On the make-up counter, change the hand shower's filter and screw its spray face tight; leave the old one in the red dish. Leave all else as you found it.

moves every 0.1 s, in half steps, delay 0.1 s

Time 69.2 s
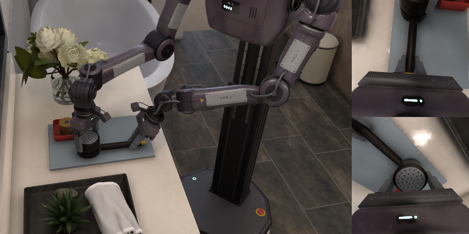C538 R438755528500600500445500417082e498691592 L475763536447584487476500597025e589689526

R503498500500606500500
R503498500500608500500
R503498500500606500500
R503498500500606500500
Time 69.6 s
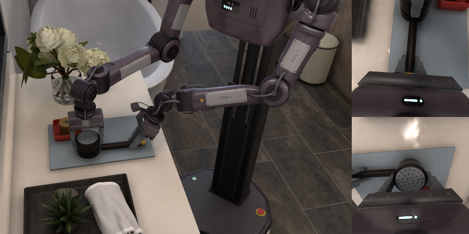C538 R438755528500600500401500484082e502692592 L475763536447584487476500597025e589689526

R503498500500606500500
R503498500500606500500
R502498501500606500500
R502498501500608500500
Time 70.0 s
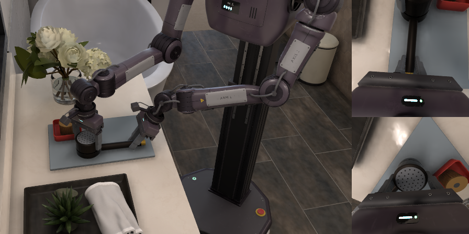C538 R439755528500600500420500560082e504692591 L475763536447584487476500597025e589689526

R502498501500608500500
R502498501500606500500
R502498501500606500500
R502498501500606500500e496486461
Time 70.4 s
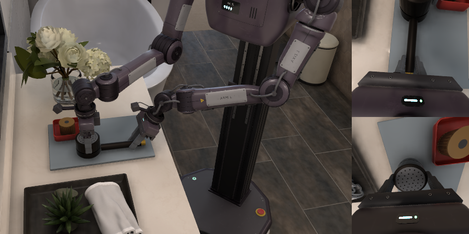C538 R439755528500600500490500599082e504691588 L475763536447584487476500597025e589689526

R502498501500606500500
R501498498500606500500
R501498498500608500500
R500498500500608500500
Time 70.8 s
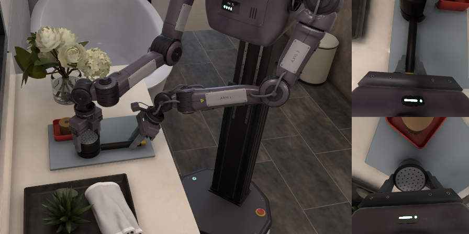C538 R439755528500600500566500575082e504689580 L475763536447584487476500597025e589689526

R502498501500606500500
R502498501500606500500
R502498501500606500500
R502498501500608500500e504476464
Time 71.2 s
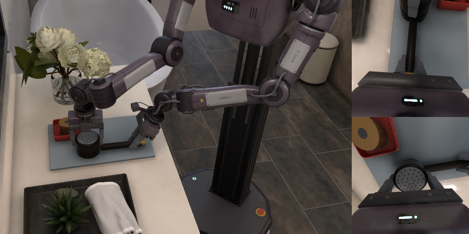C538 R438755528500600500600500503082e504684570 L475763536447584487476500597025e589689526

R502498501500608500500
R503498500500606500500
R503498500500602500500
R503498500500580500500
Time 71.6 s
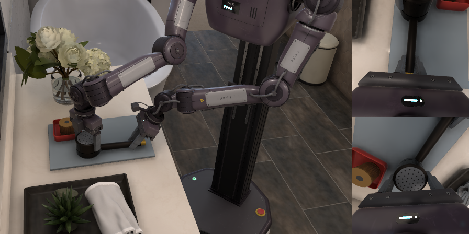C538 R438755528500600500571500429082e506679563 L475763536447584487476500597025e589689526

R503498500500554500500
R503498500500534500500
R503498500500522500500
R503498500500512500500
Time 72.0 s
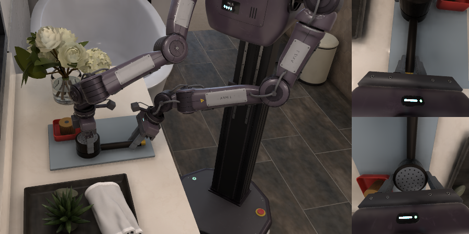C538 R438755528500600500533500406082e506676559 L475763536447584487476500597025e589689526

hold
hold
R503498500500508500500
R503498500500510500500
hold
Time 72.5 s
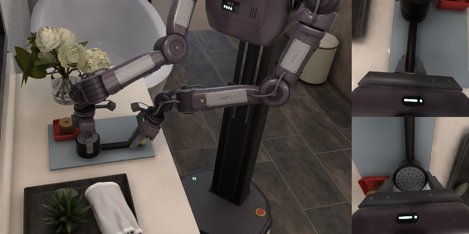C538 R438755528500600500529500404082e507676559 L475763536447584488477500597025e589689526

R503498500500510500500
hold
hold
R503498500500510500512 L502500501500496500515
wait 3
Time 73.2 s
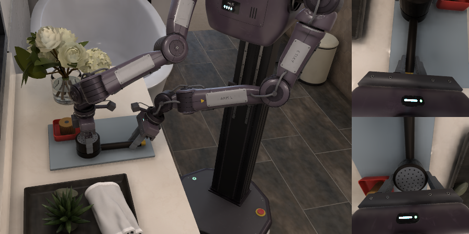C538 R438755528500600500529500404082e507675559 L475763536447584488477500597025e589689526

L502498501
hold
Re494508511 L502498501500500500500
Re492518522
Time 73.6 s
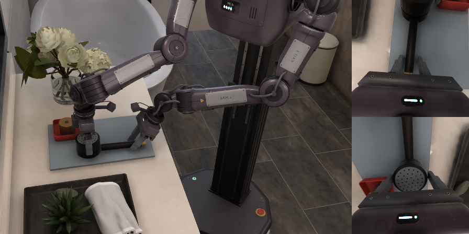C538 R438756528500600500525500403094e507675558 L475763536447584487476500597040e589689526

Re490522528
Re490522531
R502498501e490520531
Re491518529
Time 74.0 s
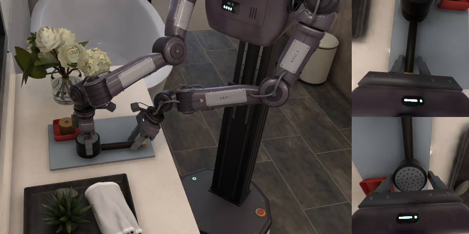C538 R438755528500600500525500403094e506680565 L475763536447584487476500597040e588689526

Re491518529
R504492501e491516529 L506492502
R503476503e484512529 L516478503
R502452501e471510535 L528458507
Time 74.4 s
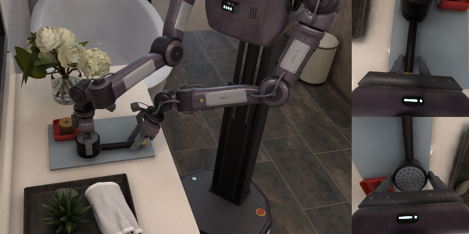C538 R438755528500600500525500403094e504685572 L475763536447584487476500597040e589689526

R500420500e440508557 L542430512
R502404501e420502574 L549414512
R503410503e430496566 L545416511
R505428504e453492544 L536430509
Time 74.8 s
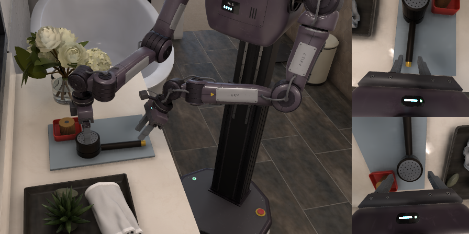C538 R438743527500600500525500403094e492687585 L481751538447584487476500597040e599691522

R504452501e475492518 L523454503
R503476500 L510478500
L504492501
hold
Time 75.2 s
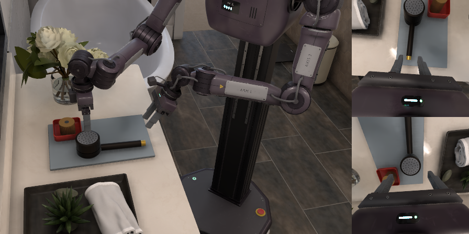C538 R439730528500600500525500403094e485686592 L488738540447584487476500597040e604691521

hold
hold
hold
hold
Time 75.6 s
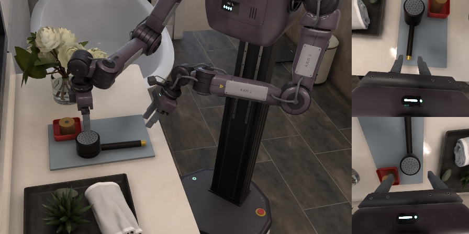C538 R438729528500600500525500403094e485686592 L488738540447584487476500597040e604691521

hold
hold
hold
hold
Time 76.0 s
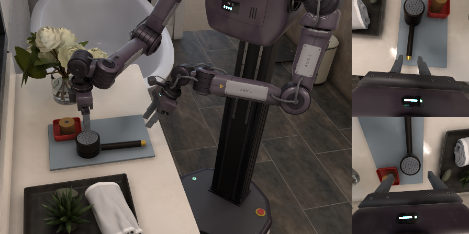C538 R438729528500600500525500403094e485686592 L488738540447584487476500597040e604691521

hold
hold
hold
hold
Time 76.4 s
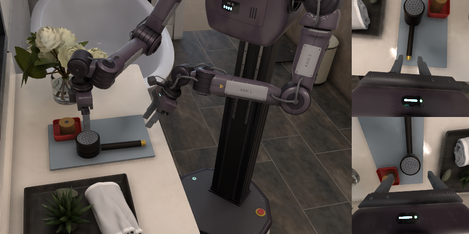C538 R438729528500600500525500403094e485686592 L488738540447584487476500597040e604691521

done
